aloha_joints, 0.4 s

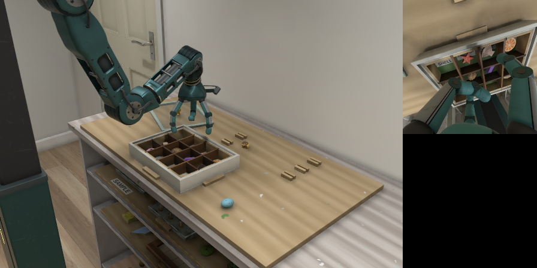R joints -7 16 101 17 -94 145, 466 56 111, -15 -16 -97, -68 -70 22, 89, tips 0 28 111, 58 33 156, -55 32 155. Torso joints 792. Base. Camera -257 -938 694, 54 71 -45, 79 -61 -1
[-0.117, 0.273, 1.758, 0.291, -1.648, 2.539, 0.60, 0.000, 0.028, 0.111, 0.058, 0.033, 0.156, -0.055, 0.032, 0.155, 0.792, 0.000, 0.000, 0.000]

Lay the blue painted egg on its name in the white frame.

[-0.080, 0.253, 1.790, 0.287, -1.652, 2.554, 0.52, 0.000, 0.028, 0.105, 0.049, 0.028, 0.154, -0.047, 0.027, 0.153, 0.792, 0.000, 0.000, 0.000]
